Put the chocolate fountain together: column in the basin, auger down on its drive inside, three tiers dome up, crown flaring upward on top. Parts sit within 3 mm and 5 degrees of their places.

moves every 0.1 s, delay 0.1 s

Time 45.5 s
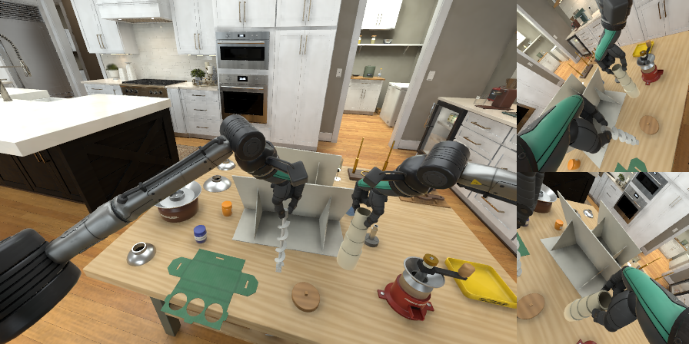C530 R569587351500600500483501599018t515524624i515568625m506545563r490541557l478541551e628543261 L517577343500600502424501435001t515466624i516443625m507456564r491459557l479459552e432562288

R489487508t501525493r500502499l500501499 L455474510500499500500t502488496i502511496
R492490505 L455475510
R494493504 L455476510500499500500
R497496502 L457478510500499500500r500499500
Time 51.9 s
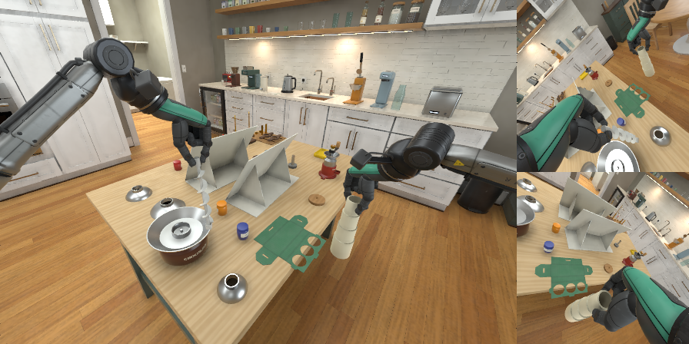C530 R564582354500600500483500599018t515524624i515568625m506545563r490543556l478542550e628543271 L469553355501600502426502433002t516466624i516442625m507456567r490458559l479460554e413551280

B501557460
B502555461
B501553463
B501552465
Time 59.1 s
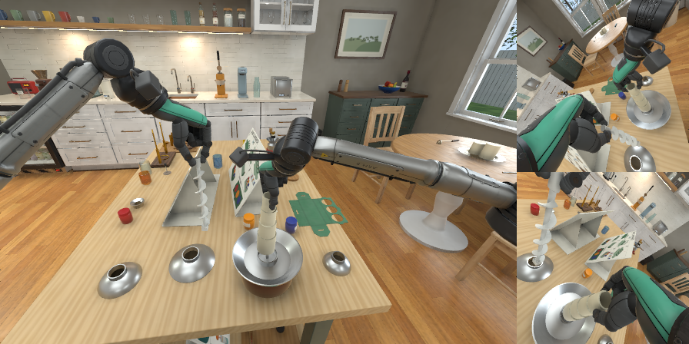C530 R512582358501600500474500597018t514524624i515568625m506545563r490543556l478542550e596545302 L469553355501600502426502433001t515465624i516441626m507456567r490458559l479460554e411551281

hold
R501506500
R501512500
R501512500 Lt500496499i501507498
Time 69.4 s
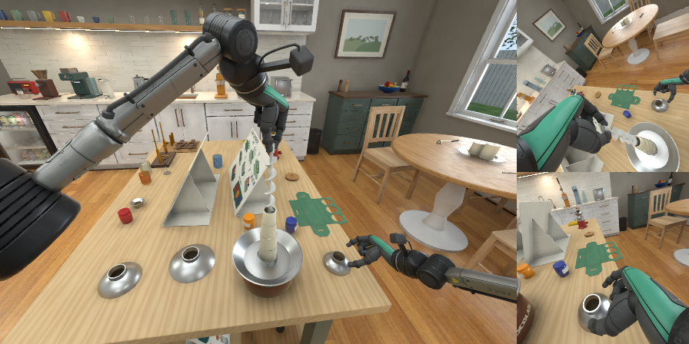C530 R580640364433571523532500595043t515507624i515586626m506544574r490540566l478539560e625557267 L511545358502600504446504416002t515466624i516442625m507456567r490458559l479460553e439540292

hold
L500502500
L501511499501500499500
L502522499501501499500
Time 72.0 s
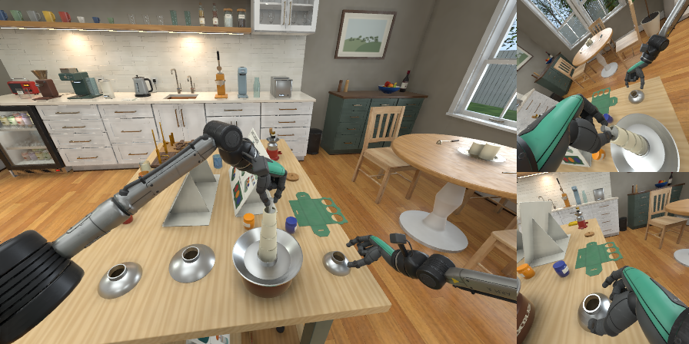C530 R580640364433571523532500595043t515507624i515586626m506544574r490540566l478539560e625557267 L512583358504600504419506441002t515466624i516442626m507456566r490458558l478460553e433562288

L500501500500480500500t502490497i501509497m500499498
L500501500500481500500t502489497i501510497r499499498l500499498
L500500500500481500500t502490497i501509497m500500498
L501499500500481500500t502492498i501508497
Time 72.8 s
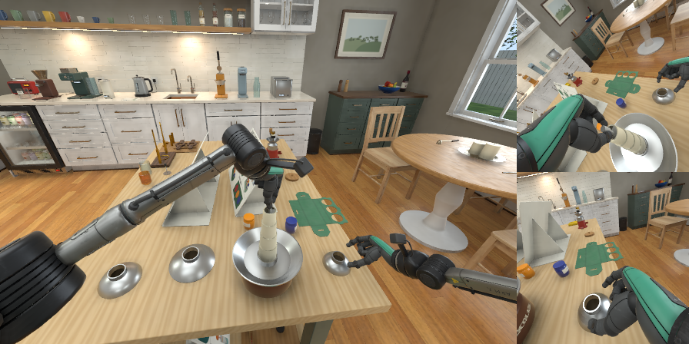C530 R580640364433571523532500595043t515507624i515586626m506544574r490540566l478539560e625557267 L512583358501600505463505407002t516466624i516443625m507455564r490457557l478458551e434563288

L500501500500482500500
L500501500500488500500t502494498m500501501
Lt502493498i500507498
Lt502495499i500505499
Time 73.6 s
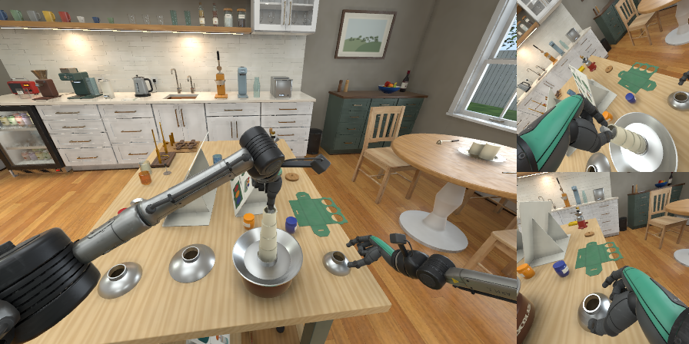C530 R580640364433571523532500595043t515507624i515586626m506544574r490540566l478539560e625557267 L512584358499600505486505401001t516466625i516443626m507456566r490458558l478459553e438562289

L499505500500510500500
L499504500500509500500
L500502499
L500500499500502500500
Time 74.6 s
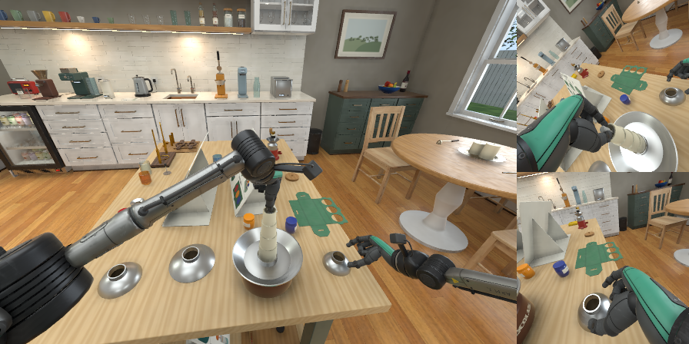C530 R580640364433571523532500595043t515507624i515586626m506544574r490540566l478539560e625557267 L512586358500600505472505404001t516466624i516443626m507456566r490458559l479459553e436564288

L500501500
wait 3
Lt500497499i501502499
L499500500500501500500t501500500i500501500
Lt500501500i500499500
L500500500500500500500t500502500i499498500
L500500500500499500500t500502500i500497500
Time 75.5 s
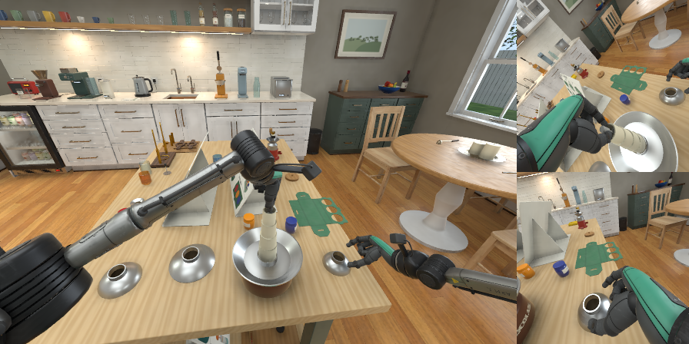C530 R580640364433571523532500595043t515507624i515586626m506544574r490540566l478539560e625557267 L512586358500600505472505404002t516466624i516442626m507456566r490458559l479459553e436564288

L500498500t500503500i500497500
L500496500t499508500i499490500m500500502r500500502l500500502
L500492499t499513500i499486500m500502504r500500503l501502503
L499482499500500499500t499517500i499483500m500502504r500499503l501502503
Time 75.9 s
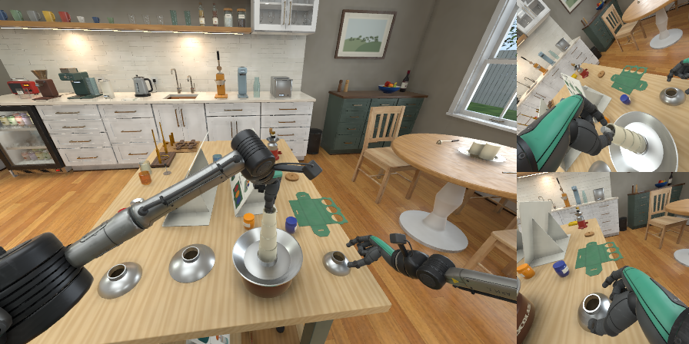C530 R580640364433571523532500595043t515507624i515586626m506544574r490540566l478539560e625557267 L512585358500600505472505404009t516471624i516438626m507456567r490458560l478460554e436563288

L496474499500500498500t500518500i500483500m499501504r500500502l501501503
L482489503498498494500t500518500i500483500m499499504r500500502l500500502
L466510508496497490500t500514500i500486500
L457525510496497489500t500507500m500499502r500500502l500500502e465520483
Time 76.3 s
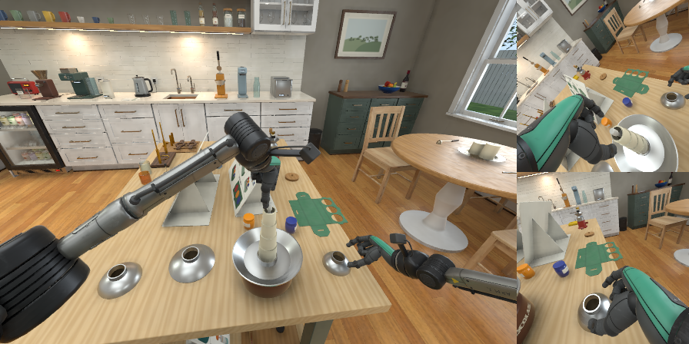C530 R580640364433571523532500595043t515507624i515586626m506544574r490540566l478539560e625557267 L509578359504600504474505404041t515492624i515415626m506458572r490458563l479461558e433562288

L455529511497497489500r500501501e466520481
L457531510497497490500r500501501e470520480
L458532509497497491500r500501501
L459532509497498491500
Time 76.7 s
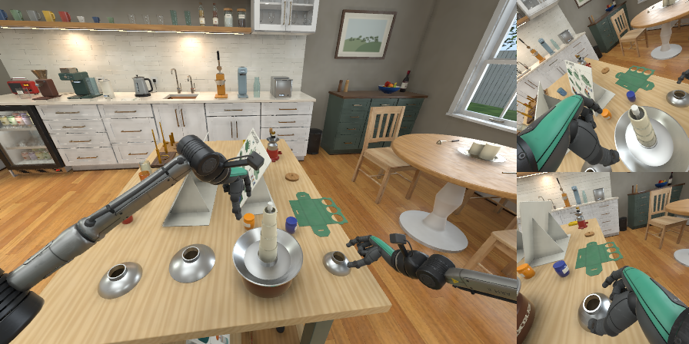C530 R580640364433571523532500595043t515507624i515586626m506544574r490540566l478539560e625557267 L492590363519598500479504402052t515499624i515407626m506457574r490459565l479461560e420570280

L458533509497498491500
L458534508498497490500
L458534508498497489500
L459535507497497489500
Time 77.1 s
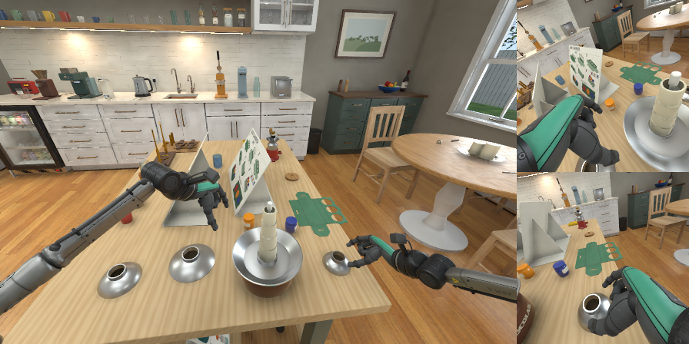C530 R580640364433571523532500595043t515507624i515586626m506544574r490540566l478539560e625557267 L474604366532595497482503402052t515499624i515407626m506457574r490459566l479461560e412577272

L460535506497496488500
L462537504497496487500
L462538502498496485500
L465538499498495484500
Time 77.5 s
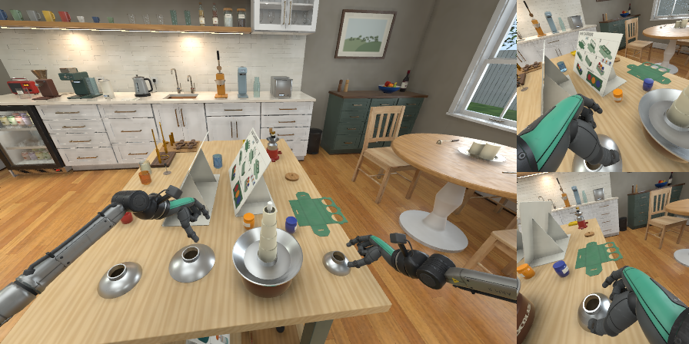C530 R580640364433571523532500595043t515507624i515586626m506544574r490540566l478539560e625557267 L458618368549587495487501401052t515499624i515407626m506457574r490459566l479461560e409583265

L468537497498495485500
L474532497498496488500
L480525498499497491500
L486517499499498494500
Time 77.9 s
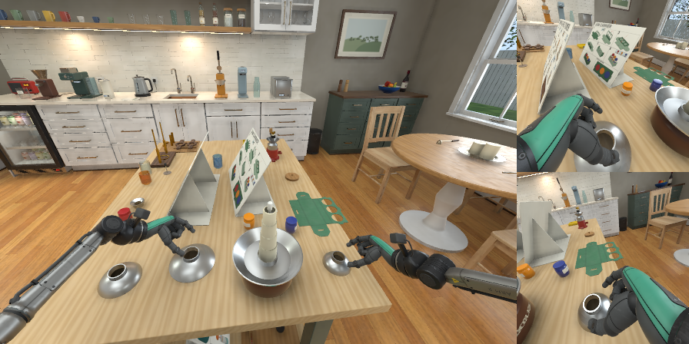C530 R580640364433571523532500595043t515507624i515586626m506544574r490540566l478539560e625557267 L445633368566575496494501400052t515499624i515407626m506457574r490459566l479461560e411589262

L491512500
L495506500500500499500
hold
hold
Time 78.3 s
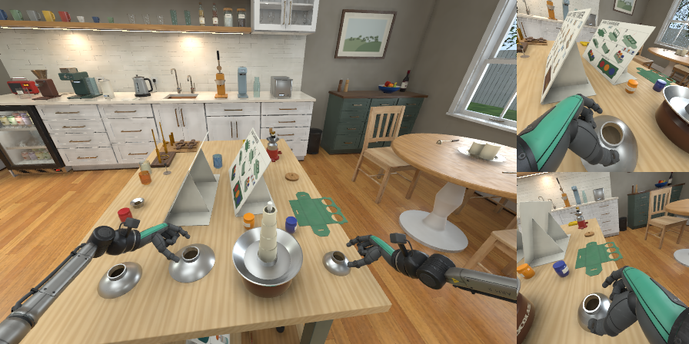C530 R580640364433571523532500595043t515507624i515586626m506544574r490540566l478539560e625557267 L441639367571571497495500400052t515499624i515407626m506457574r490459566l479461560e414589263

hold
hold
L506509501t500496500i500503500
L512518501
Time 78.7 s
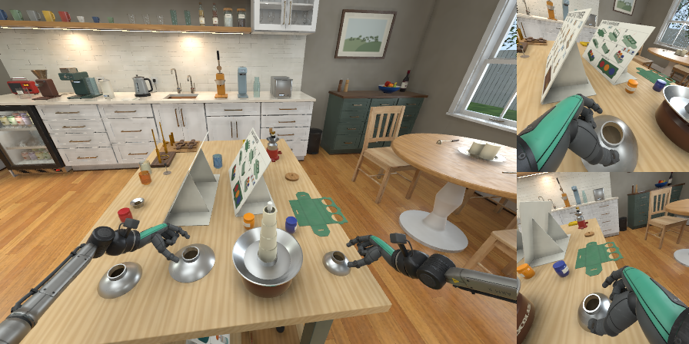C530 R580640364433571523532500595043t515507624i515586626m506544574r490540566l478539560e625557267 L441639367571571497495500400052t515499624i515407626m506457574r490459566l479461560e414589263

L514518500i500503500
L511512500t500495500i500503500
L506506500t500499500i500501500
Lt500495500i500504500
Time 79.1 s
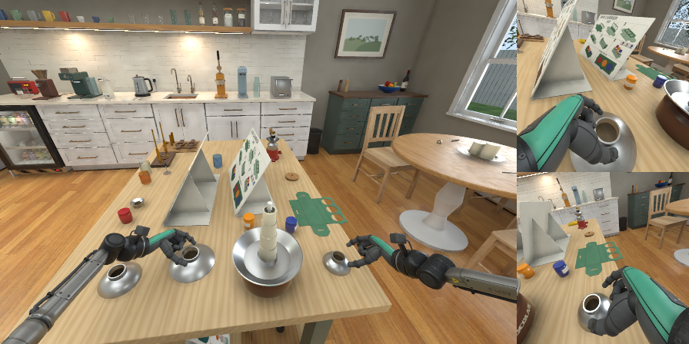C530 R580640364433571523532500595043t515507624i515586626m506544574r490540566l478539560e625557266 L446646367571571497495500400045t515494624i515411626m506457574r490459566l479461560e418591264

L500500499t500502500i500500499
Li500499500
Lt500498500i500501500
Lt500496500i500506500
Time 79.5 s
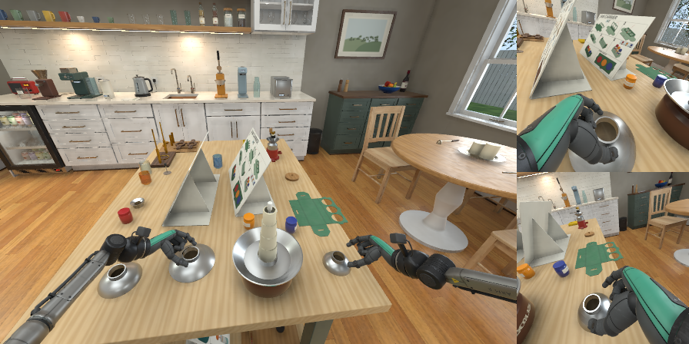C530 R580640364433571523532500595043t515507624i515586626m506544574r490540566l478539560e625557267 L446646367571571497495500400045t515494624i515412625m506457574r490459566l479461560e418591264

Li500504500
Lt500496500i500505500
Lt500496500i500505500
Li500505500
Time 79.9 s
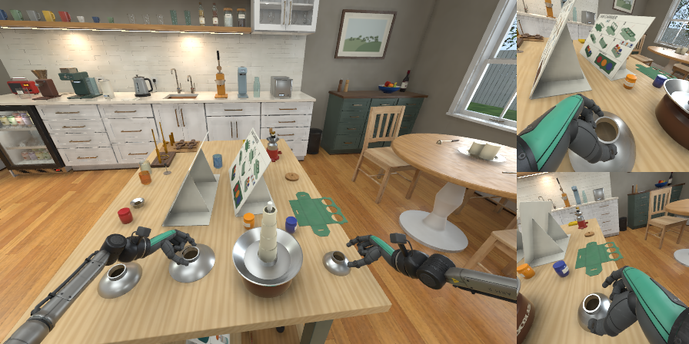C530 R580640364433571523532500595043t515507624i515586626m506544574r490540566l478539560e625557267 L446646367571571497495500400037t515489624i515418625m506457574r490459566l479461560e418591264

Lt500497500i500505500
Lt500501500i500501500
Lt501493499i501508499m500500499r500500499l500499499
Lt501484498i502516498m500500497r500500497l501500497
L500497500t501479497i502520496l501500497
L500483500m500500497r500500497l501499497
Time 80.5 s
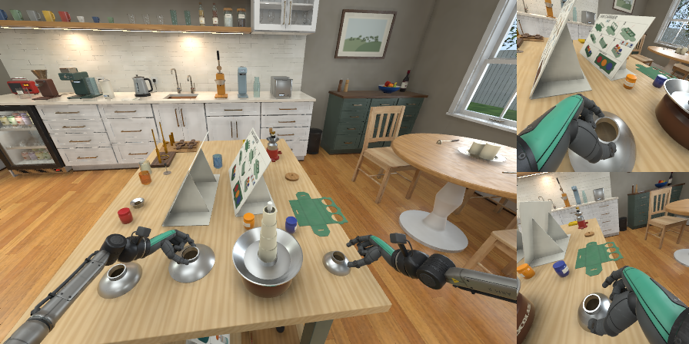C530 R580640364433571523532500595043t515507624i515586626m506544574r490540566l478539560e625557267 L446646367571571497495500400032t515487624i515423625m506457572r490459564l479461558e418591264

L501466500t502478497i502521496m500500497r500500497l501500497e482494492
L505453500m500500497l500500498e478491491
L511448499m500500497r500500497l500500498e480490493
L515448498m500500497l500500498e484489496
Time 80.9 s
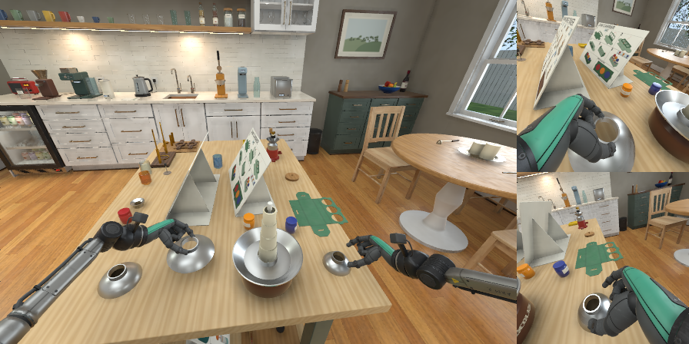C530 R580640364433571523532500595043t515507624i515586626m506544574r490540566l478539560e625557267 L448631368570571497495501400031t515486624i515423625m506457568r490460560l479461555e412589262

L517448499e487488499
L519448500m500500497r500499498l500499498e490487503
L521449499
L522449498
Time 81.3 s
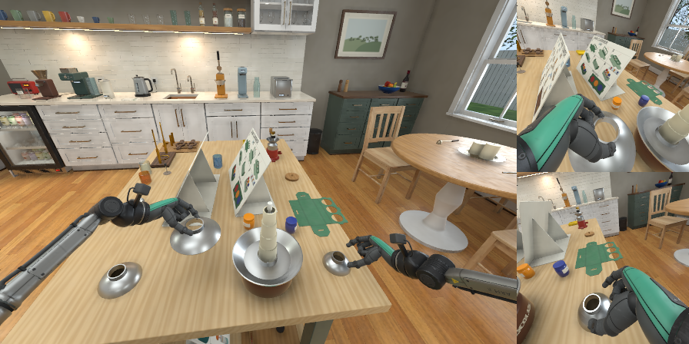C530 R580640364433571523532500595043t515507624i515586626m506544574r490540566l478539560e625557267 L455610367570571497496500400031t515486625i515423625m506457565r490459558l479460552e406585261

L522450498t502479496m500499499r500499499l500499499
L524451497
L526451497
L528453497m500499499r499499499l500499500
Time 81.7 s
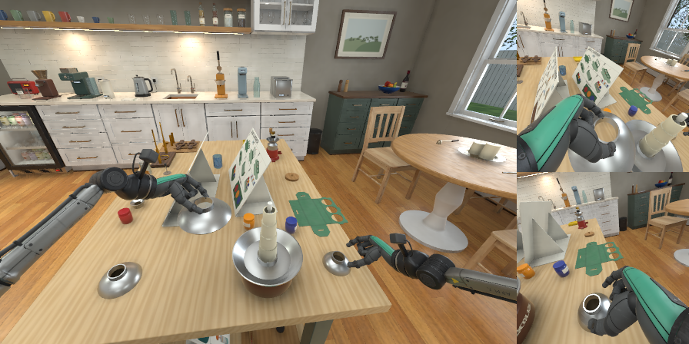C530 R580640364433571523532500595043t515507624i515586626m506544574r490540566l478539560e625557267 L465589366571571497496501400032t515486624i515423625m506456563r490458557l478459551e405579265

L530455497
L534457495
L537461494
L542468493500499500500e513486517
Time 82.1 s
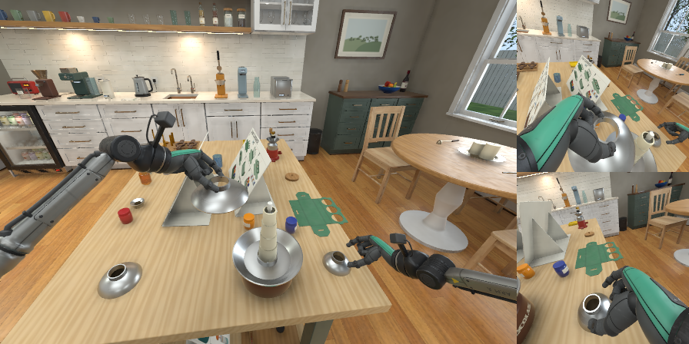C530 R580640364433571523532500595043t515507624i515586626m506544574r490540566l478539560e625557267 L479571365571571497495500400032t515486624i515423625m506455562r490457556l478458551e408573271

L547478491e515489516
L548491490
L546503490
L539511491
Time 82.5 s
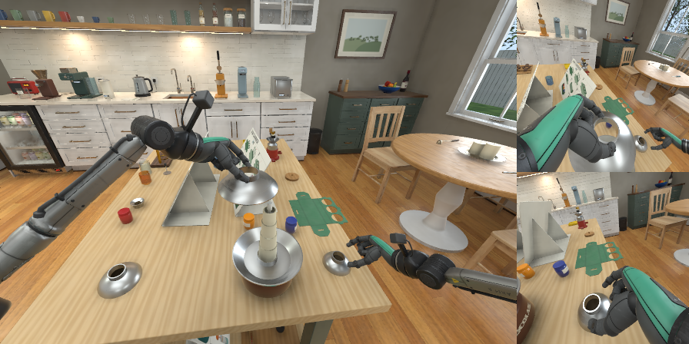C530 R580640364433571523532500595043t515507624i515586626m506544574r490540566l478539560e625557267 L498564361570571497496500400032t515486624i515423625m506455562r490457556l478458551e414569278

L530513492
L520511494
L513509496
L507504498
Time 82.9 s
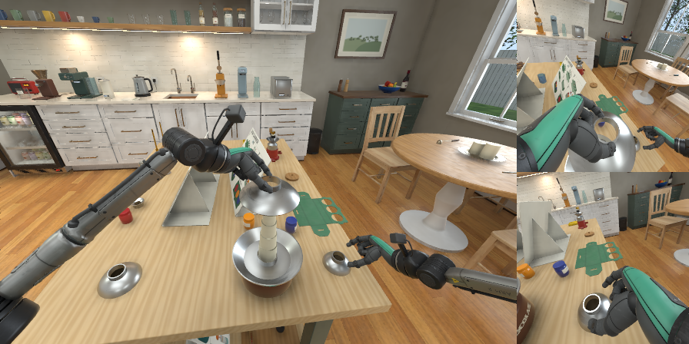C530 R580640364433571523532500595043t515507624i515586626m506544574r490540566l478539560e625557266 L510569359571571498496500400032t515486624i515423625m506455562r490457556l478458551e420572280

hold
hold
hold
hold
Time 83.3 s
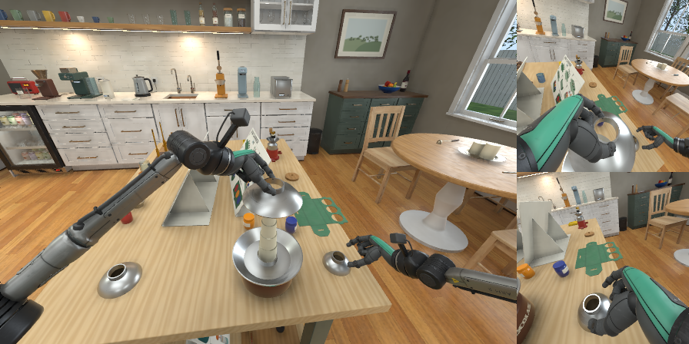C530 R580640364433571523532500595043t515507624i515586626m506544574r490540566l478539560e625557266 L511570359571571498496500400032t515486624i515423625m506455562r490457556l478458551e421573280

L497514500
L495530500499500499500
L496543499
L498546499
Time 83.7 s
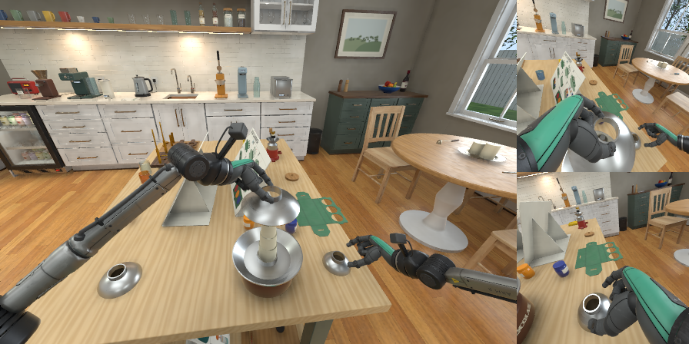C530 R580640364433571523532500595043t515507624i515586626m506544574r490540566l478539560e625557267 L510578359571570497496500400032t515486624i515423625m506455562r490457556l478458551e420576278

L500546499e498516488
L500543499
L500536499
L499529500
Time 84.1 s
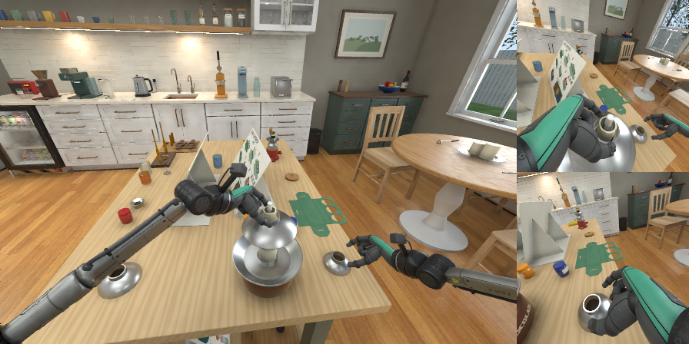C530 R580640364433571523532500595043t515507624i515586626m506544574r490540566l478539560e625557267 L510597358571570497496499400032t515486624i515423625m506455562r490457556l478458551e420583273

L499520500
L500513499
L500506500
hold
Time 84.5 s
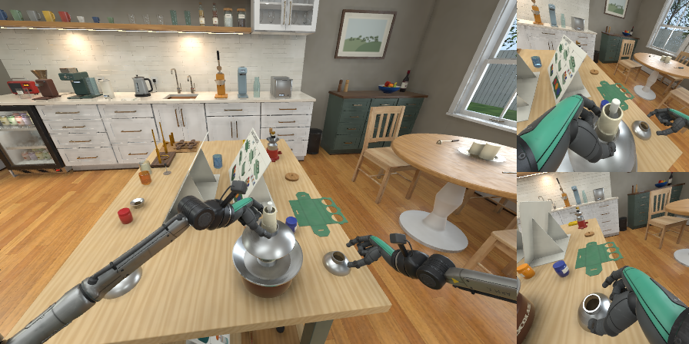C530 R580640364433571523532500595043t515507624i515586626m506544574r490540566l478539560e625557267 L510605358571570497496500400032t515486624i515423625m506455562r490457556l478458551e420586270

hold
hold
hold
hold
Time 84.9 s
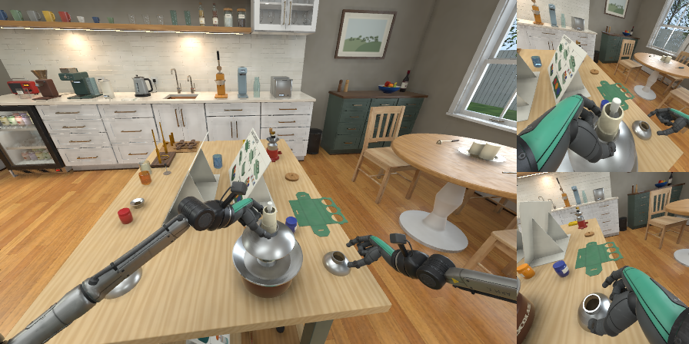C530 R580640364433571523532500595043t515507624i515586626m506544574r490540566l478539560e625557267 L510605359571570497496500400032t515486624i515423625m506455562r490457556l478458551e421587270

hold
L500501499500500501500
L501504499
L501504499
L500503500
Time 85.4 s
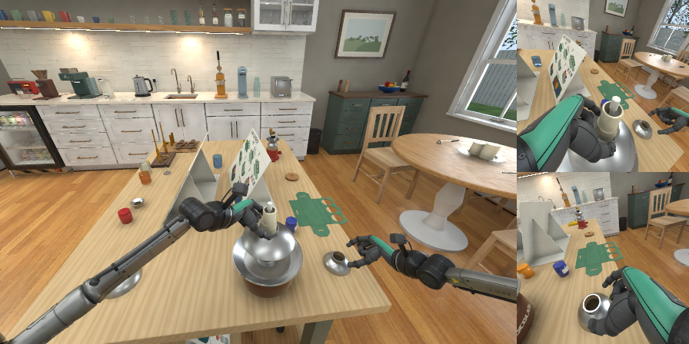C530 R580640364433571523532500595043t515507624i515586626m506544574r490540566l478539560e625557267 L510606358571571497496499400032t515486624i515423625m506455562r490457556l478458551e421587270

L500502500
L500502500
L500503499
L500504499
